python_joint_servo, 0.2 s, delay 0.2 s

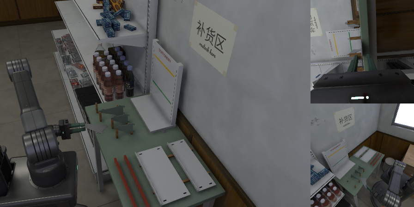R joints -107 82 113 -78 87 105, 194 348 821, 100 8 1, 1 0 -100, 26. Torso joints 482. Base. Camera 305 -817 1884, 19 76 -62, 98 -20 6
arm.servo_j([-1.871, 1.430, 1.968, -1.353, 1.519, 1.824])
arm.gripper.move(0.026)
torso.move(0.482)
base.move(0.000, 0.000, 0.000)

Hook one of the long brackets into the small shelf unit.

arm.servo_j([-1.772, 1.431, 1.972, -1.436, 1.541, 1.832])
